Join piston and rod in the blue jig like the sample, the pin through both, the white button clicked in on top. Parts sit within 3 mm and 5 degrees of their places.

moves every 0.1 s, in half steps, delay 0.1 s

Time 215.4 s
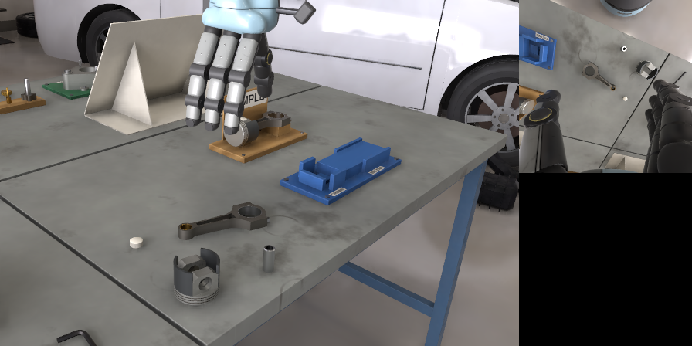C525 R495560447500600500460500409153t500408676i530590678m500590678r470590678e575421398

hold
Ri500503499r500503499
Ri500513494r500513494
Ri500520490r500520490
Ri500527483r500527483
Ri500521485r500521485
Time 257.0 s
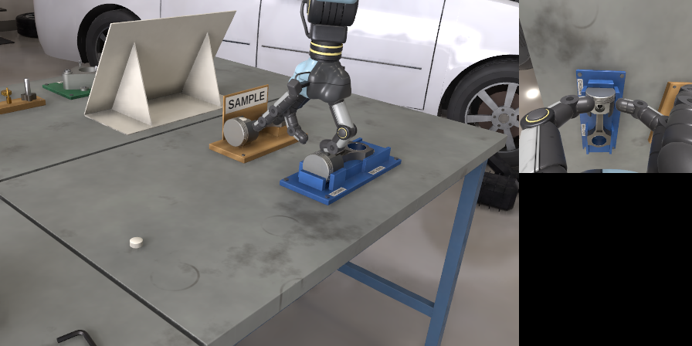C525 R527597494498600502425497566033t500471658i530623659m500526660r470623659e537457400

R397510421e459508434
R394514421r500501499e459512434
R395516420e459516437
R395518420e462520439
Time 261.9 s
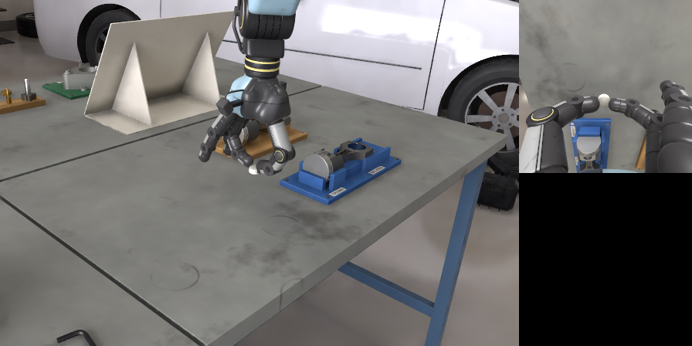C525 R508599478498600502425497566013t500478658i530600674m500515660r470594676e532458391

R608488583e540494567
R598494577e538502563
R584500565e533506557
R564508548
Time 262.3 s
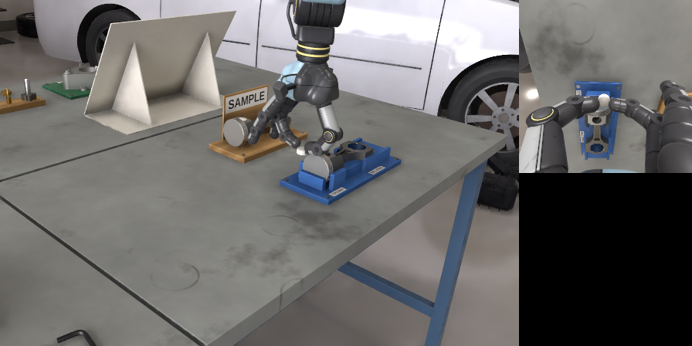C525 R530597495498600501425497566013t500478658i530600674m500515660r470594676e540457405

R545510533
R524510518
R509508508
hold
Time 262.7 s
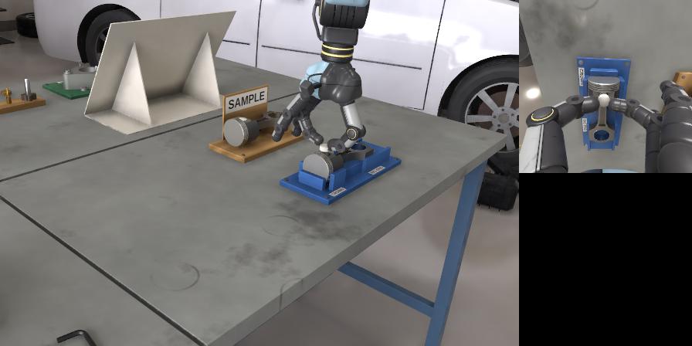C525 R538599502498600501425497566013t500478658i530600674m500515660r470594676e542459410

R500502500
hold
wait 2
R498502499
R498504499
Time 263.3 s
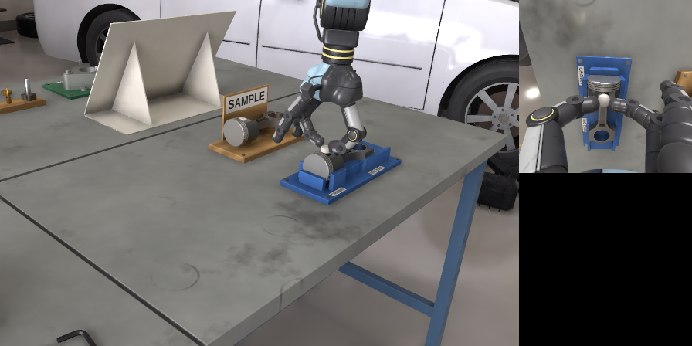C525 R538600502498600502425497566013t500478658i530600674m500515660r470594676e542460410

R498506499
R500506500500498500500
R500506500
R500506500
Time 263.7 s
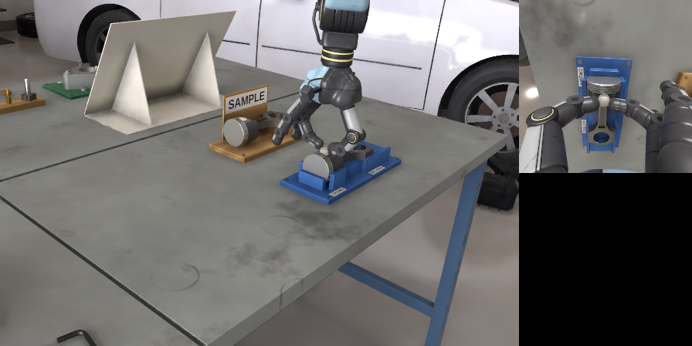C525 R538601502498600502425497566013t500478658i530600674m500515660r470594676e542460410

R500506500
R500506500
R500506500
hold
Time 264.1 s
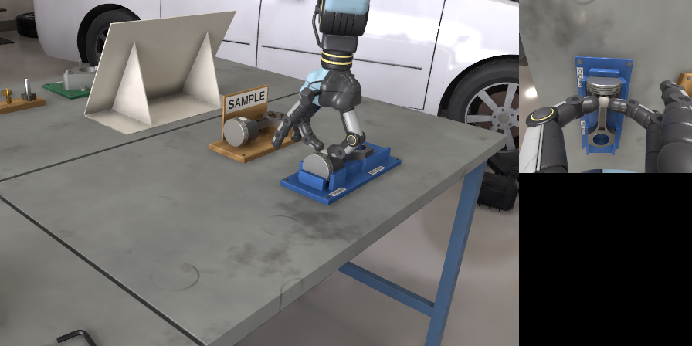C525 R538603502498600502425497566013t500478658i530600674m500515660r470594676e542461410

hold
R500498500t500504498i500499500m500495498
Rt500501499m500498499
Rt500499500i500501500m500501500
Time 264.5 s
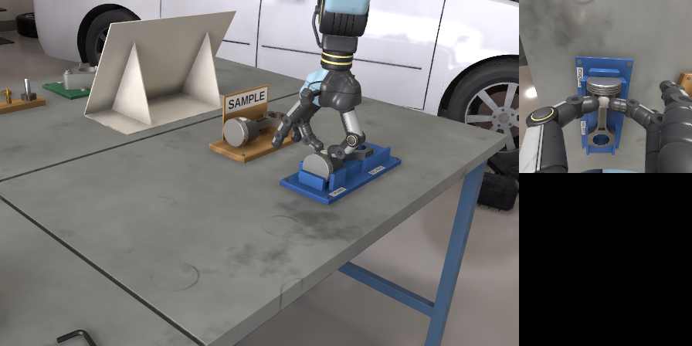C525 R538602502498600502425497566013t500478658i530599675m500515660r470594676e542461410

hold
Rt500498500
R501498498t500497500i500508495m500505500r500512495
R501494498t500498500i500516489m500506500r500520490
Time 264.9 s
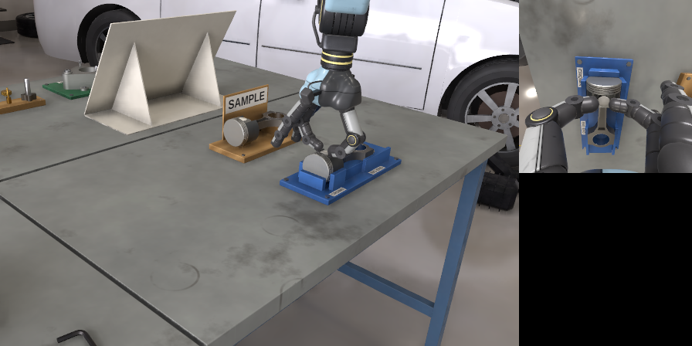C525 R538602502498600502425497566017t500477658i530602673m500516660r470597675e542461410

R503490497t500500499i500516489r500517490
R509490492i500512491r500515489
R516496487t500501500i500509492r500512491
R517500486i500507494r500510493
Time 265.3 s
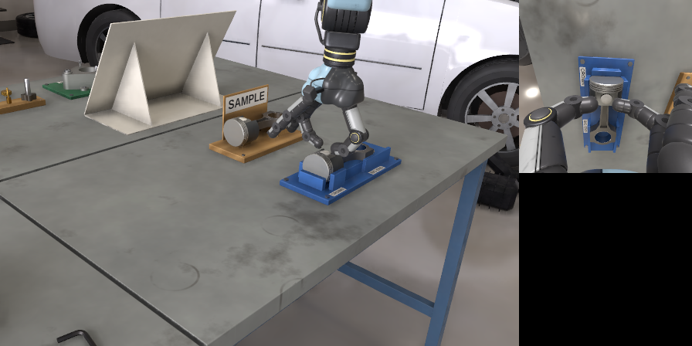C525 R540601500498600502425497566022t500476658i530620661m500521660r470619661e542459409

R514504486r500505496e507490501
R509508492e505496504
R504512498e500504506
R500512500
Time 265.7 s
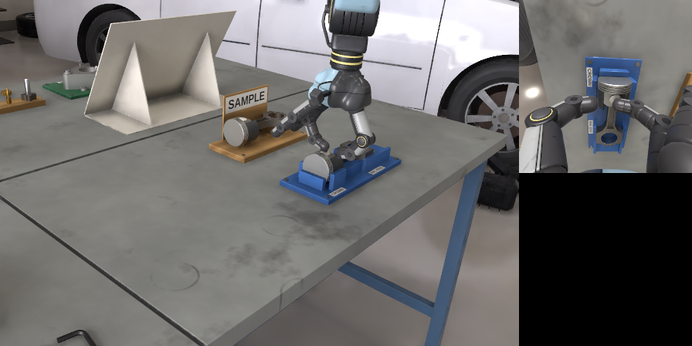C525 R542602499498600502425497566021t500477658i530625657m500521659r470624658e543458410

R500512500r500501499
R501512498
R501512498m500501503
R501512498r500502498
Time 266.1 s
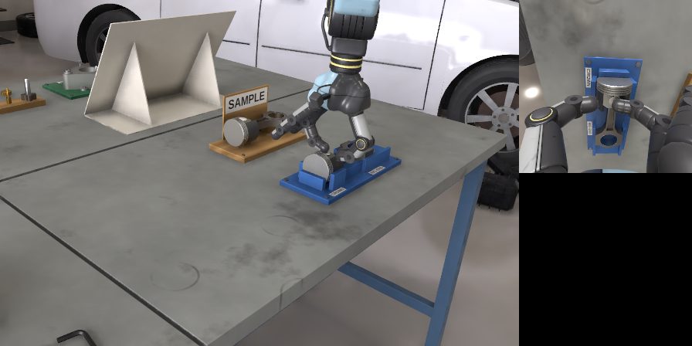C525 R541603499497600502425496566020t500477658i530625657m500520657r470623659e543458410

Rm500502504
Rm500502505
Rm500503505
Rt500498500m500506506
R503508497t500494500m500511506
R503500497t500491500m500516506
R501484498t500489500m500522505
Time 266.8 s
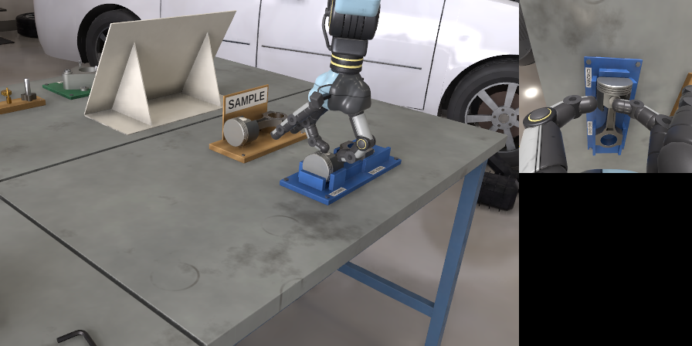C525 R542603498497600502425497566028t500472658i530625657m500523659r470623659e543458410

R497464500t500489504m500527509
R497442500t500489508m500519509e508470481
R500424500m500503505e515460476
R502424501t500496504m500494501e513460475
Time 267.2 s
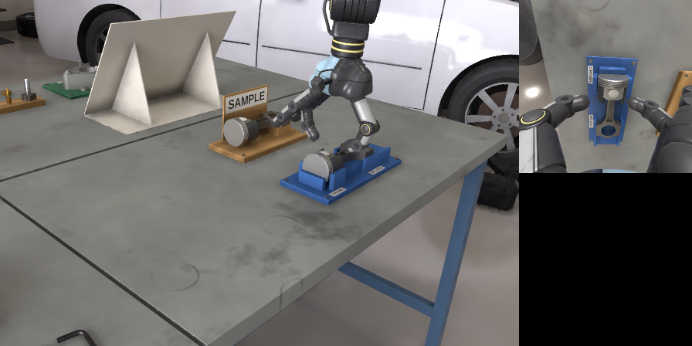C525 R542592498498600502425497566066t500459665i530625657m500548670r470623659e545452406

R502430501t500498502e512466476
R498448499t500499500m500496500
R500466500t500501499m500498500
R499484502t500500499
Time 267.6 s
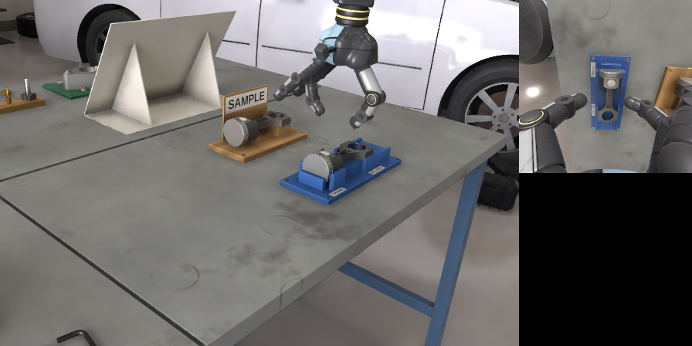C525 R542580498498600502425497566061t500457667i530625657m500541669r470623659e547446401

hold
hold
hold
hold
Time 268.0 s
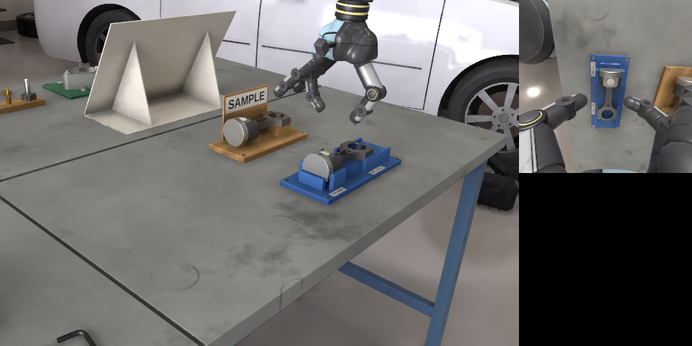C525 R542579499498600502425497566061t500457667i530625657m500541669r470623659e547446401

hold
hold
hold
hold
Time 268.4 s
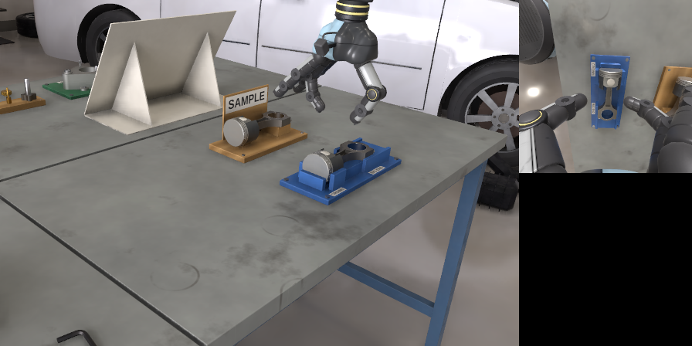C525 R542580499498600502425497566061t500457667i530625657m500541669r470623659e547446401

hold
hold
hold
hold
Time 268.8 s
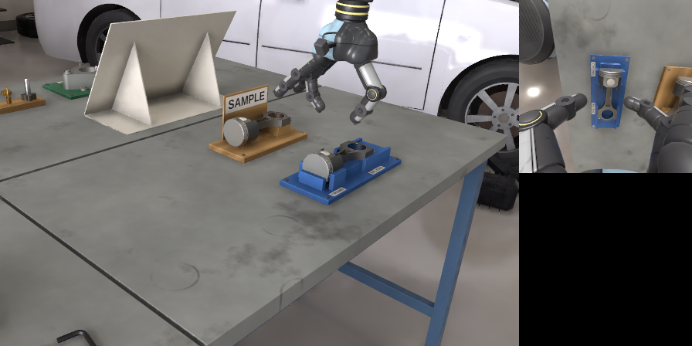C525 R542580499498600502425497566061t500457667i530625657m500541669r470623659e547446401

done
